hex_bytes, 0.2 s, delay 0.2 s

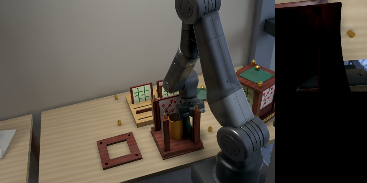R 149 828 900, 7 96 -25, 97 -1 26, 20. Camera 899, -6 56 83, 99 10 0

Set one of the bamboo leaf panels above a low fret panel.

7C47FD6FB800800800D1E
